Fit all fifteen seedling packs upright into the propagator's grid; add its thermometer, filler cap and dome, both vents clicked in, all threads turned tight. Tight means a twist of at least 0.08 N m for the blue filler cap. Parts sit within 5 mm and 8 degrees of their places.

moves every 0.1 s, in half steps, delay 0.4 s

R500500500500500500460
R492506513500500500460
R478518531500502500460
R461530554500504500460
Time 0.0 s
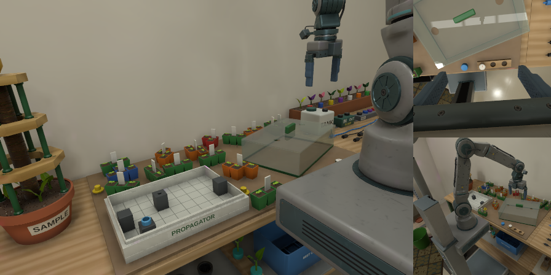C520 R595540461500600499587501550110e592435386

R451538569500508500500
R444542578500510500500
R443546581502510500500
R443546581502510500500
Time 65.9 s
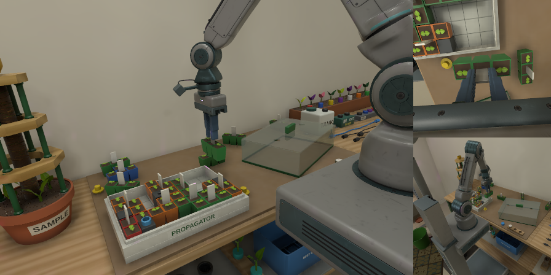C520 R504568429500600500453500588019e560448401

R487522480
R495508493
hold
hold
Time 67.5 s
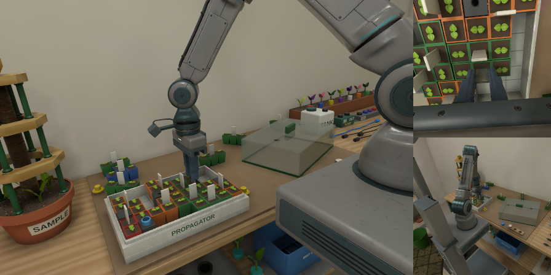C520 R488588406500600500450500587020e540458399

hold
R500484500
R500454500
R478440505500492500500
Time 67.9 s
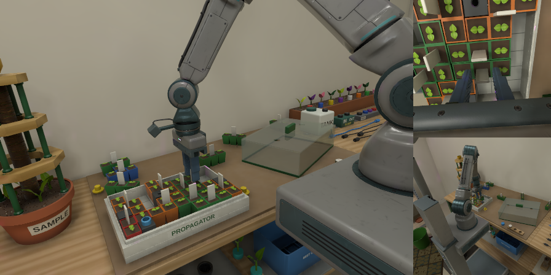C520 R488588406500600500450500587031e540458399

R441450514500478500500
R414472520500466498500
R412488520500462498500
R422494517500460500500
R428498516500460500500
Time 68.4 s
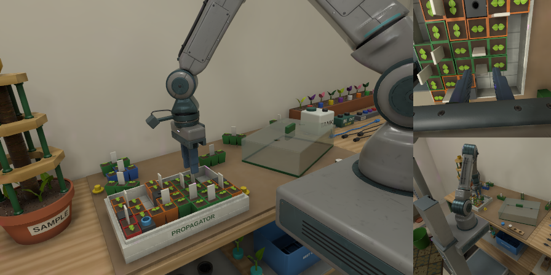C520 R487581407500600500449500586031e544455398

R430502516500460500500
R430504516500460500500
R430502516500458502500
R430502516500458502500
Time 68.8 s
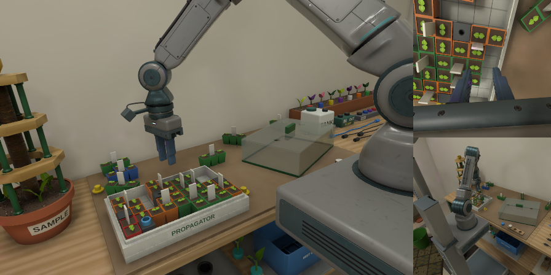C520 R470577410500600500429500570031e538462402

R426506518502460500500
R418510517502460500500
R420514517500466500500
R431520516500474500500
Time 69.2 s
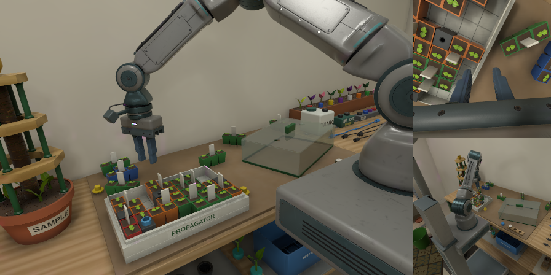C520 R458577413501600500414501550031e530473406

R455518510500486502500
R478510503500494502500
hold
hold
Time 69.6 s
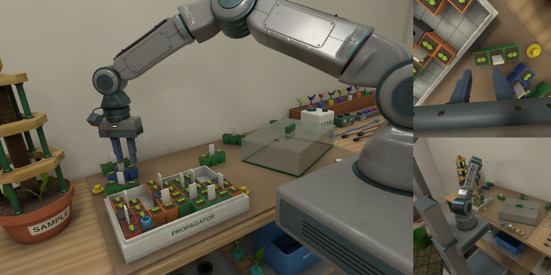C520 R440579418501600500402501521031e521487407

hold
R502524500500502500497
R504544497
R502552498500502500497
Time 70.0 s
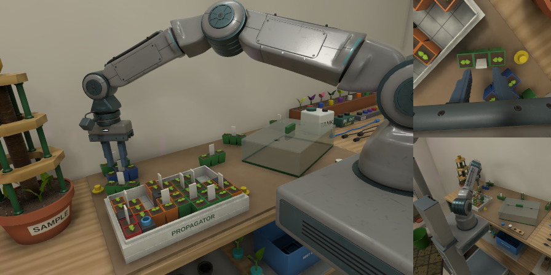C520 R434581419500600500401500515031e516495405

R500540500
R500526500502500500497
R500514500
R500504500500500500497
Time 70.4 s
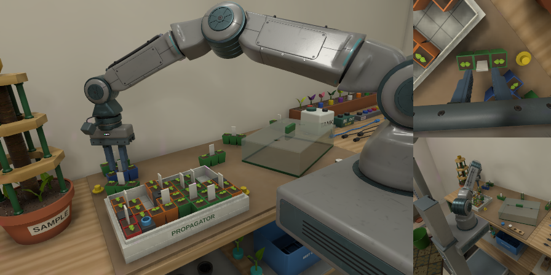C520 R435586419500600500401500516028e516497406

R502502500
R500502500500500500497
hold
hold
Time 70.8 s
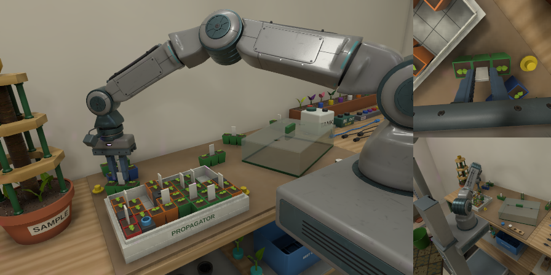C520 R434592419500600500401500516022e515500406

hold
hold
R502470498
R507438493500504500500
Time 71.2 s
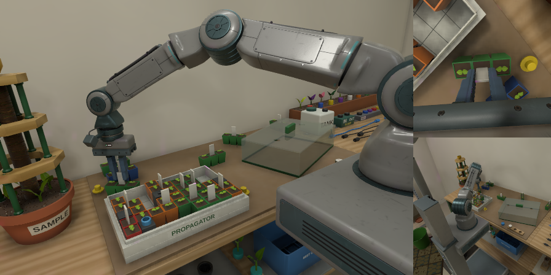C520 R434592419500600500401500516019e515500406

R520412481500514502500
R534416465498524500500
R539436458498534500500
R541460458500540500500
R539480460500542500500
R535488463500542500500
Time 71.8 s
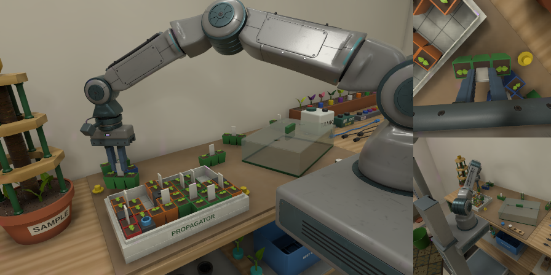C520 R435584418500600501402500518019e517492405

R534494465500542500500
R534496465500542500500
R535498461498540500500
R535500461498540500500
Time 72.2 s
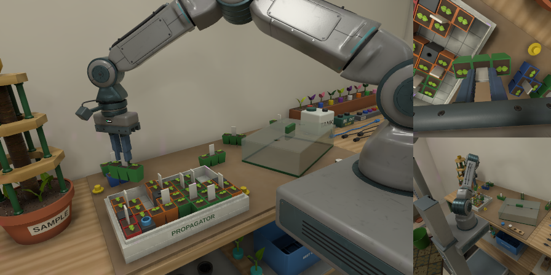C520 R444572408500600500410500544019e524477401

R539502458500540500500
R542506456500540500500
R537518461500530500500
R527528474500518500500
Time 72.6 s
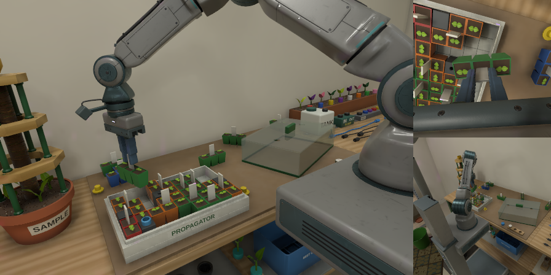C520 R451571401500600500427500569019e527469397

R512524486500508500500
hold
hold
hold
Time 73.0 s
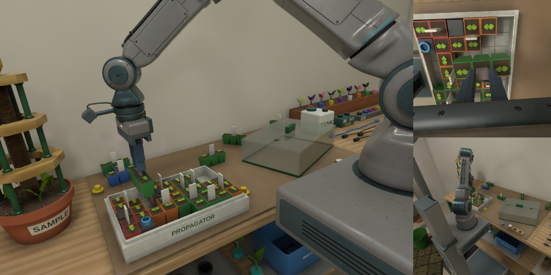C520 R458572393500600500446500584019e530463391

R502506498
R503512494
R503524495
R500534498
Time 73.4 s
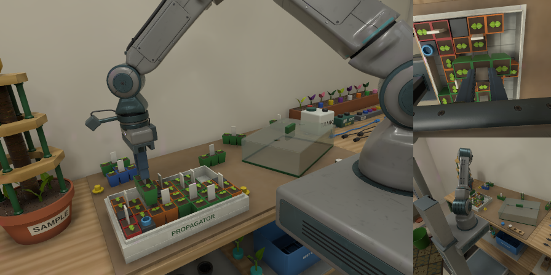C520 R460576390500600500451500587019e529463390

R500542500
R500542500
R502532500
R500522502
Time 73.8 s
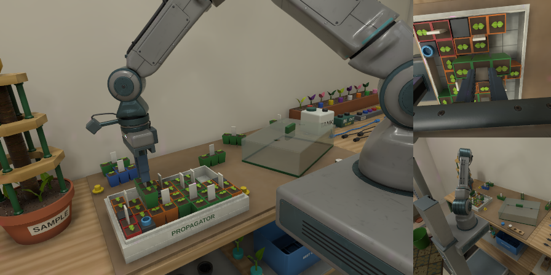C520 R460579390500600500451500587019e528464390

R500510502
hold
R502504500
hold
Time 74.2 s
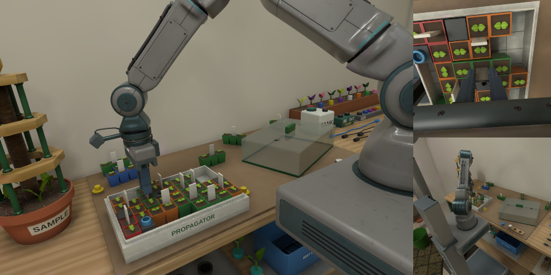C520 R460587390500600500451500587019e525468391

R502504500500500500512
hold
hold
hold
R500494500
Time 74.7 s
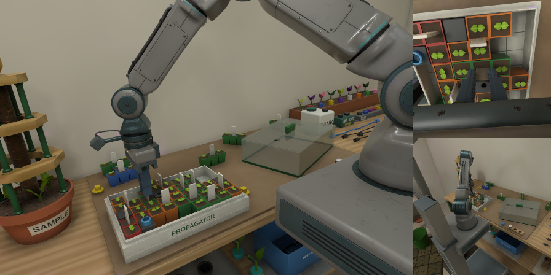C520 R460588390500600500451500587019e524469391

R500468500
R495442507502498500500
R474438542506482503500
R448454580513462506500
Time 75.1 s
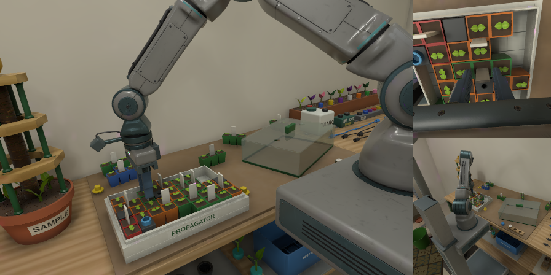C520 R460588390500600500451500587031e524469391

R435474602519446507500
R435488602523436507500
R440496593527434504500
R442500589529434502500
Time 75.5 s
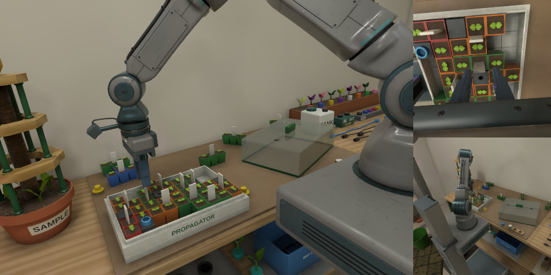C520 R458579392499600502447498585031e527465391

R443500585530434500500
R445500582530436498500
R445500582532436498500
R445500582534436495500
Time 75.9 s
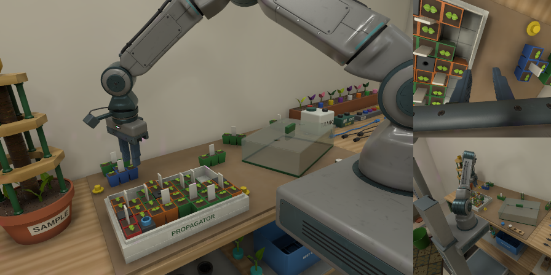C520 R446576413491599515418484555031e525471397

R443500585537438491500
R440502589537440489500
R436506594537444489500
R435508596535448489500
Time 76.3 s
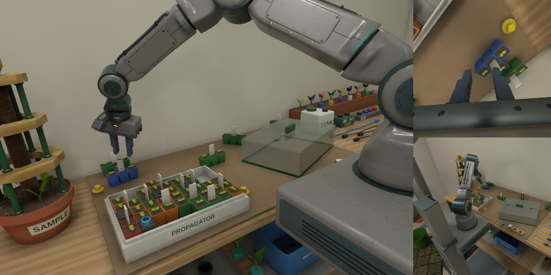C520 R435576430482594529403479509031e522479401

R444514578527462490500
R459520554517476494500
R480514527510488499500
hold
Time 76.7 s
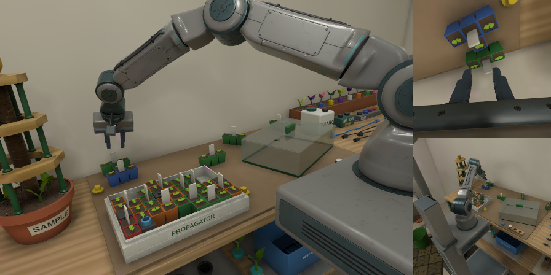C520 R423577449474587542407489464031e517492404

R498498500
hold
hold
R500524498500502500497
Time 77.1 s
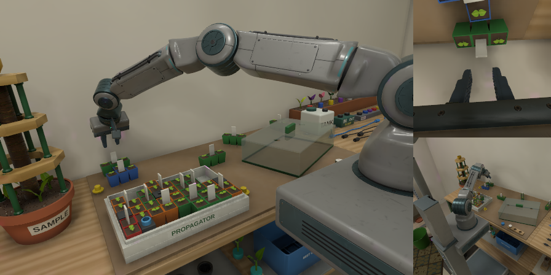C520 R415580461470582548416500446031e513507406

R498548498
R496558499500502500497
R498544500
R500526500500500500497
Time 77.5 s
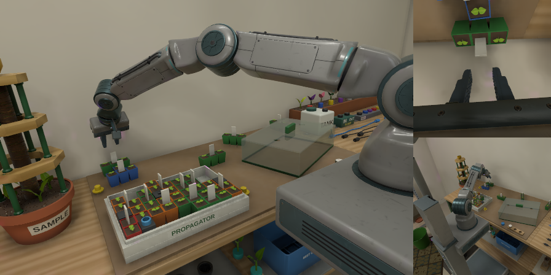C520 R414580461469582548416500446031e513507406

R502516500
R500508500500500500497
hold
R500502500500500500497
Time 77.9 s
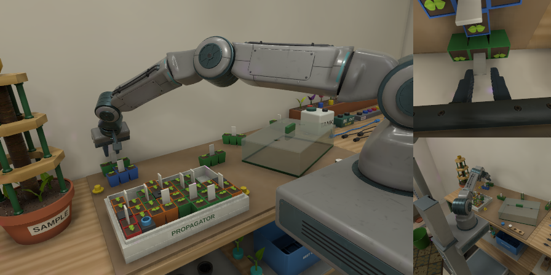C520 R414589461470582549415500447026e511513405

hold
R500502500
hold
hold
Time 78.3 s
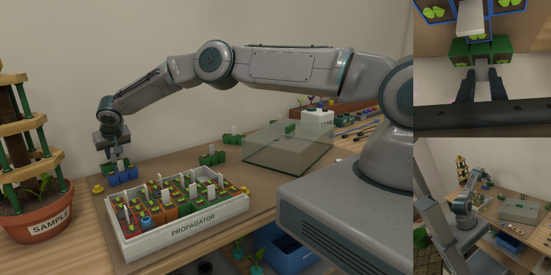C520 R414591461469582549415500447020e510515405

R502474498
R503442495
R514410484e523418509
R528406468e533394504
R543416448
R555434430500502500500
R565456418
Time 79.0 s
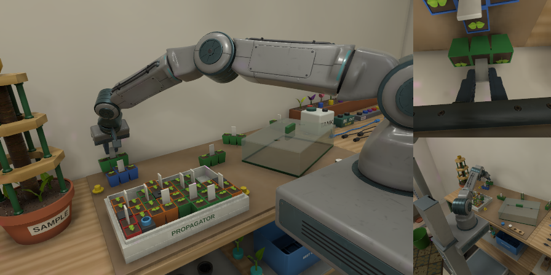C520 R414584460469582549415500447019e511510405

R569470414
R571482411498502498500
R568490408498504498500
R570494408
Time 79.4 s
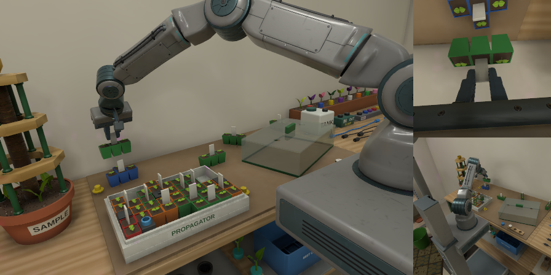C520 R423568448469582549415500447019e518487403

R568494406500502500500
R570492408500502500500e532446453
R570494408e532452455
R568494408498504500500
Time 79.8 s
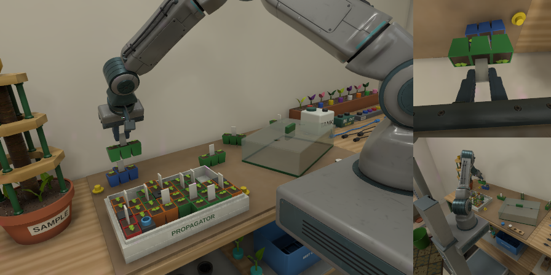C520 R437565430470582549415500448019e526468394

R568494406
R568494406
R568498408500502498500
R568502408
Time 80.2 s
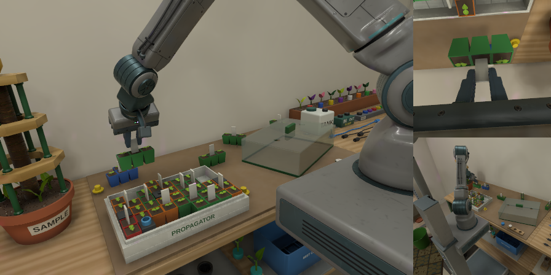C520 R451563411470582550414500449019e533457384

R568512410
R565528414
R556544424500502500500
R537554446
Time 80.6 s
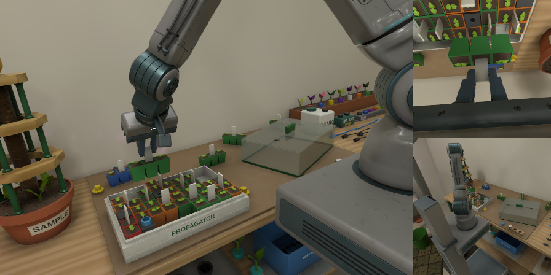C520 R465562392471582550413500450019e539449374

R518554473
R507534493
hold
hold
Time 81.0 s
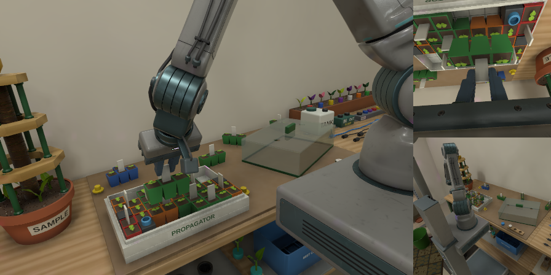C520 R477569376472582550413500451019e540447365

hold
R500500500
hold
R500506500
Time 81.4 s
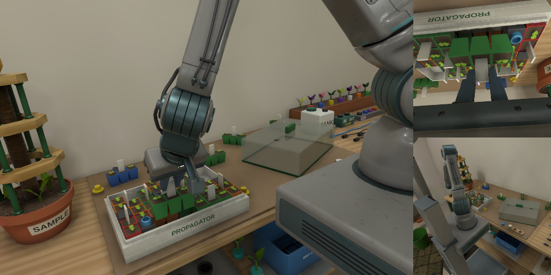C520 R479574374472582550413500451019e535450364

R500518502500498500500
R501536504
R500552502
R500554502
R500544500
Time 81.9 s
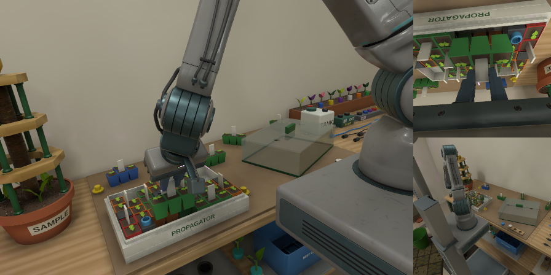C520 R479575374472582550413500451019e535450364

R502526500
hold
R502504500
hold
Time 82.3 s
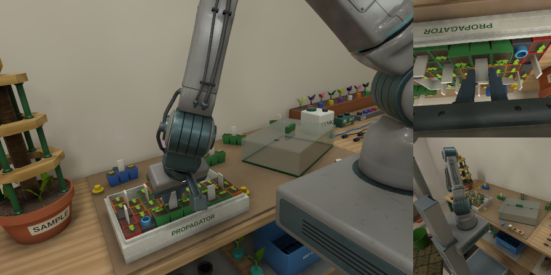C520 R479584374472582550413500451019e528456364

hold
R502504500500500498512
hold
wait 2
R500482502
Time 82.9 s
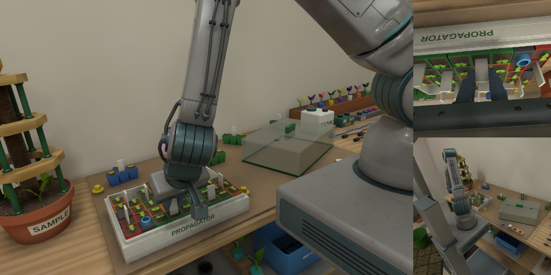C520 R479587374471582550413500451019e526458364

R500454500
R507440519498502500500
R520444556494506503500
R530462589490510503500
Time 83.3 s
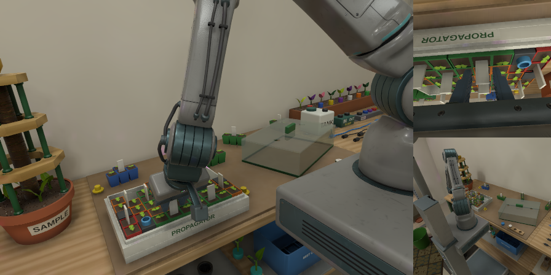C520 R479587374472582550413500451031e526459364

R537480604486514502500
R539494608484516502500
R537500610484516502500
R539502610484518502500
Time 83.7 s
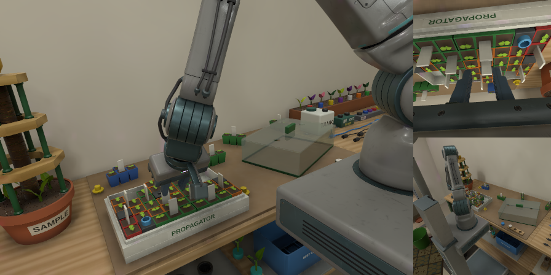C520 R480578378472582549412499452031e534451366

R539502608482520502500
R539502608480522503500
R539502610480524501500
R539502610482526500500
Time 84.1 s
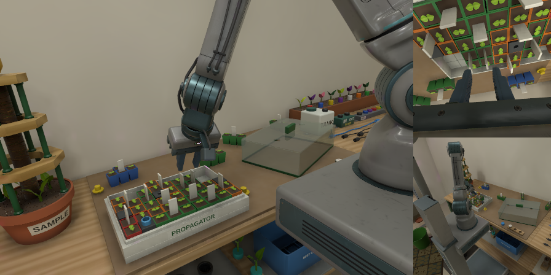C520 R488575400475587543408493462031e544446376

R537504608482526500500
R539504606482526499500
R539504608480526499500
R541504607480526499500
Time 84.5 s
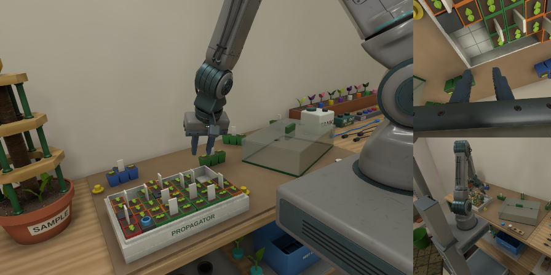C520 R496576422480592535403488478031e550446387

R541504607482526499500
R539502608483526496500
R539502608483526496500
R539502608485524496500
